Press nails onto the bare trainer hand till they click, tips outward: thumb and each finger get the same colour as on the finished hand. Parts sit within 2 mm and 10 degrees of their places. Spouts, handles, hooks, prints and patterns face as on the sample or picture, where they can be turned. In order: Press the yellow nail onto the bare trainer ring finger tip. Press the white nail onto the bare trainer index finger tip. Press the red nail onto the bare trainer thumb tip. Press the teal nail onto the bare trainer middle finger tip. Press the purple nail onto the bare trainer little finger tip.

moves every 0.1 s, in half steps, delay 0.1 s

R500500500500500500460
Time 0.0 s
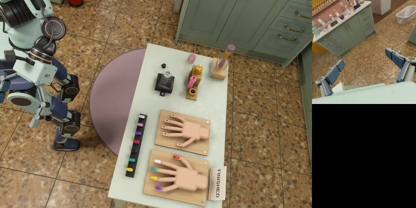C561 R415683328461557428417512555138e397587427

R510502492500496500460
R527502481501490497460
R548504467503482495460
R566504457504476492460
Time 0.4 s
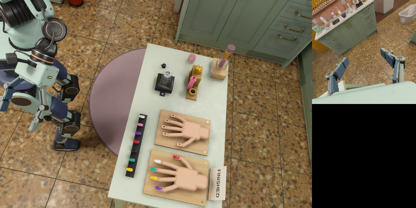C561 R419684325465558427415512551106e398587426

R579504451504470492460
R588502448502466493460
R591500449503464495460
R594500452501462496468
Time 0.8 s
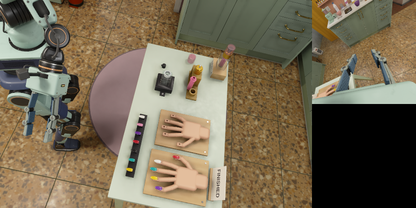C561 R437685314485562423406515531048e401587421

R591498458501462496500
R587496463501462496500
R586494468499462496500
R584496473499462498500
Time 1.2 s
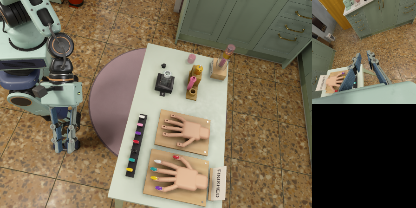C561 R456684305508563422402518504024e406588415

R583496477498462501500
R578496481498462501500
R577494485499462503500
R572494489499462503500
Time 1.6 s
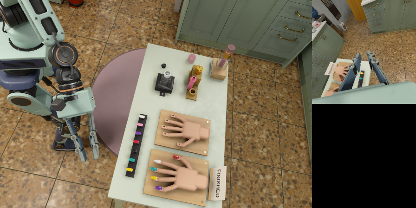C561 R474684300529562427404517477024e410590410

R561496495499466503500
R547498495499474503500e518506490
R537498498499478503500e532506502
R537496503499478503500e532508507
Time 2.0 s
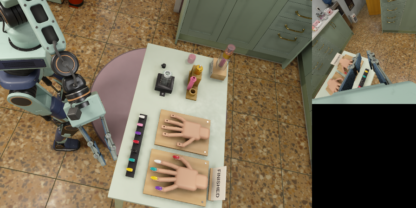C561 R486684299543563435411514456024e414592406

R540502508499474504500e524510496
R548500505497470505500
R551502509498466507500
R549506514499464509500
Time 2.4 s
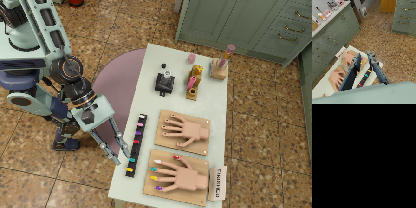C561 R495684300553564444422510438024e420594405

R544508517499464509500
R538508519498464507500
R535510522499464509500
R531512524499464511500
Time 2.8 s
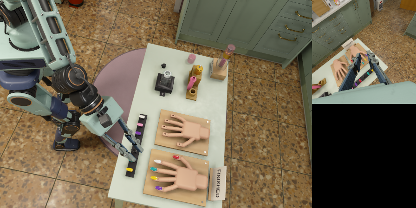C561 R505686304562567459441505419024e424596401

R526516527499464511500
R520516529499466511500
R514516529501468510500
R511514526501472510500
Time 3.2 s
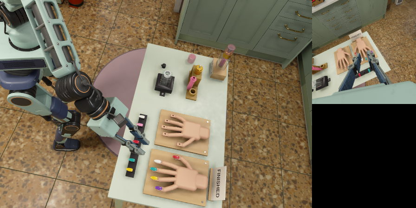C561 R510690310564573476464501407024e427599397

R505512522501476508500
R503508516502484506500
R501504508501492504500
hold
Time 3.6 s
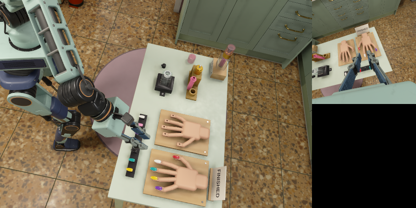C561 R511692314563577487479500402024e429601394

hold
hold
R496518495
R493540492
R489564487
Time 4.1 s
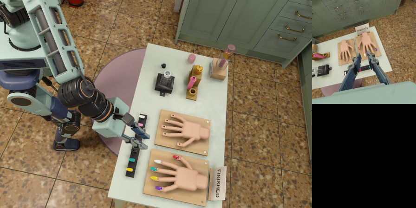C561 R511693314562577487479500402024e429602394

R486578483
R483596480
R480602477
R479604480e502542441
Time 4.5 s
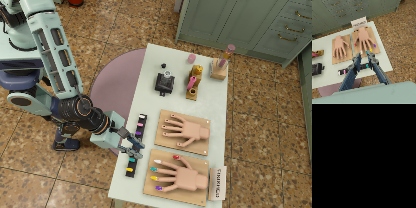C561 R508710311562577487479500402024e432607386

R479602480
R481590481
R487572485
R491550490
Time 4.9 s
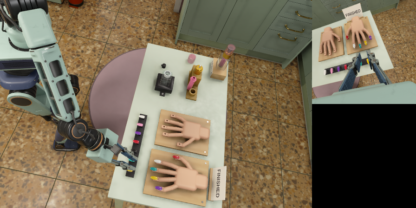C561 R503732306563577487479501402024e433617373

R494532494
R497514499
hold
hold
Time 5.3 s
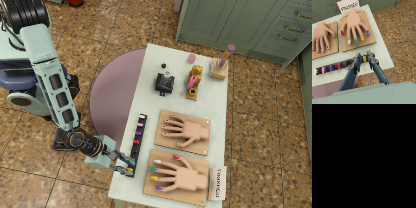C561 R502740305563577487479500402024e433622369

hold
R504512501
R509524503
R509530503
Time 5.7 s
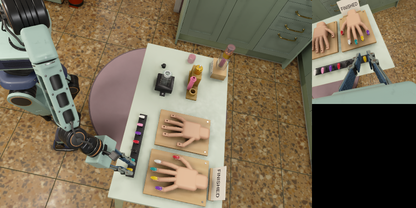C561 R502741305562577487479500402024e433622369

R507528502
R503520501
R500514500
R500506500
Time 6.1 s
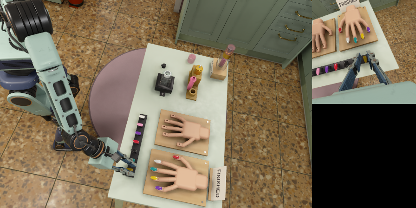C561 R504747306562577487479500402024e434626367

R500504500
hold
hold
hold
R500500500500498500476
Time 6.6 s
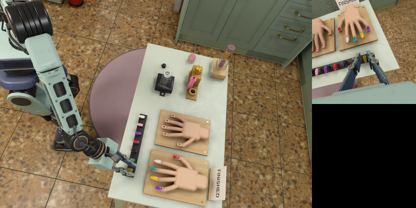C561 R504747306562577487479500402024e434627366

hold
R500500500500500500500
R500500500
hold
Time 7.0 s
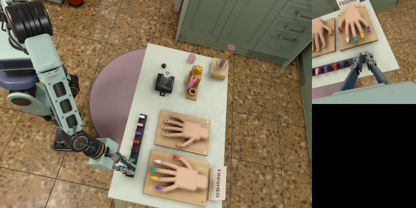C561 R504747306563577487480500402012e434627366

hold
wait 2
R500490500
R501480502
R506472511
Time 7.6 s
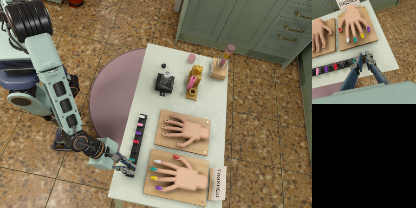C561 R504746306563577487480500402011e434626366

R514472525
R524482543
R534492558
R541498569
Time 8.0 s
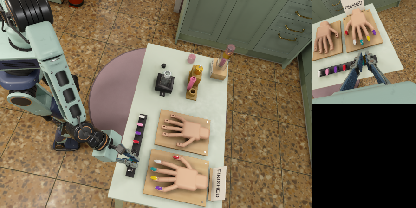C561 R508741312563577487480500402011e435621371

R548500581
R549500585e511482526
R549500585e513486525
R548500583
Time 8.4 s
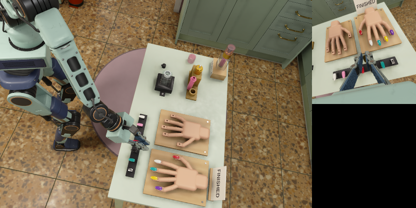C561 R518741330563577487480500402011e437617377

R549500585
R549500587
R546502582
R543506574
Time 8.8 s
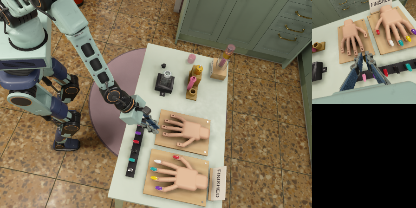C561 R529741348563577487480500402011e443615385

R534510560
R524514543
R517514526
R508508512
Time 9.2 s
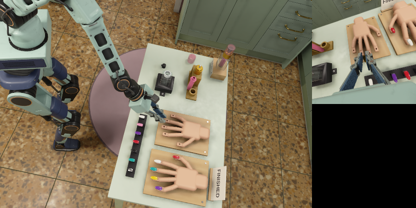C561 R536743360563577487480500402011e451615395

hold
hold
R515502501
R530506503
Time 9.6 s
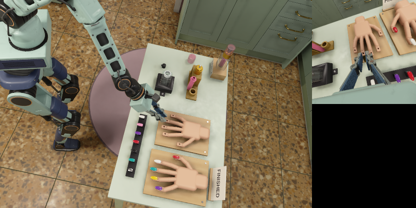C561 R536744361563577487480500402011e453616397

R532508500
R521506501
R511508501
R504510499500500500500
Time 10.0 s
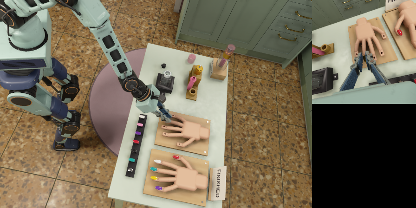C561 R542746361563577487480500402011e455619396

R502512499
R500514500
hold
hold
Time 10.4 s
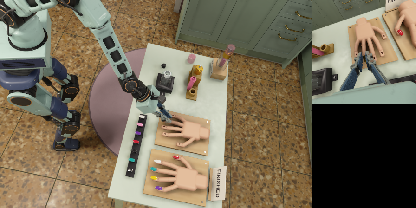C561 R542746361563576487480500402011e456620396

R500504500
R496494501
R479488501
R466486500
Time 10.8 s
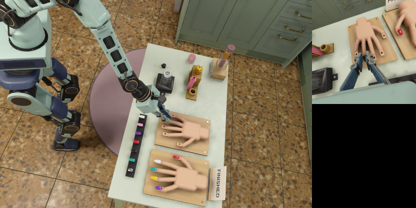C561 R542746361562577487480500402011e456619396

R473492500
hold
hold
hold
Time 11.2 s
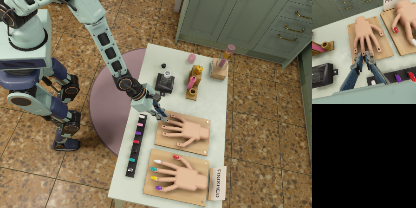C561 R537744361563577487480500402011e453616397

R512502498
R525502498
R527504498
R516506499
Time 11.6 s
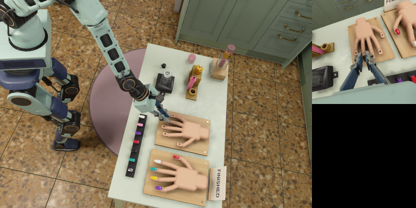C561 R540745361562577487480500402011e454618396

R508508499
R502510499
R500512500
R500512500
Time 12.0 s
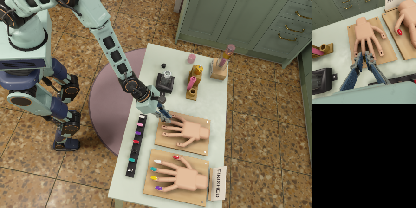C561 R542747361562577487480500402011e456620396

hold
R500504500
hold
hold
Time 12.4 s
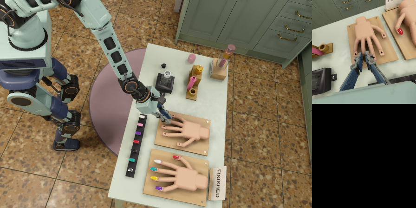C561 R542747361563577487480500402011e457621396

R500504500500500500510
R500504500500500500507
hold
hold
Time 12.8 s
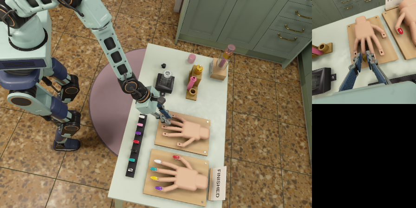C561 R542748361563577487480500402019e457621396

R500492500e488496489
R502482499e481488487
R501478497e485488492
R503484501
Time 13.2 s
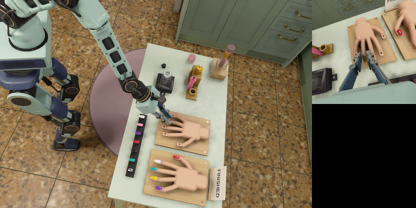C561 R542746360563577487480500402019e455620395

R500494500500500500481
R500502500
R500508500
R500514500
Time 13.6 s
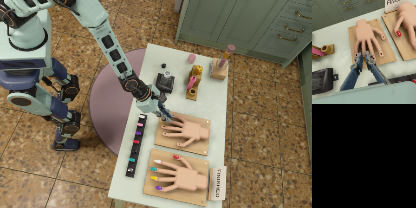C561 R542745361563577487480500402005e454619395

R500520500
R500524500
R501532502
R501544502
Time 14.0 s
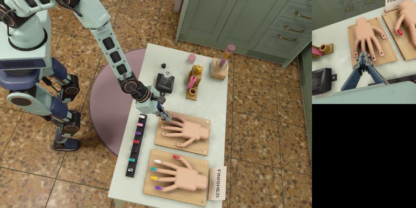C561 R542747360564576487480500402000e456621396

R501550502
hold
R503550501502500508500
hold
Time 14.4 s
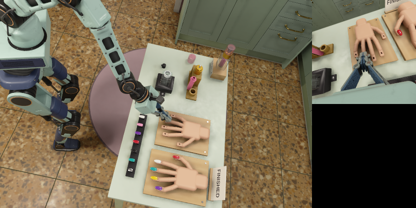C561 R542747360565575486480500402000e458621397

hold
R501532502
R501516502502500508518
R501498502
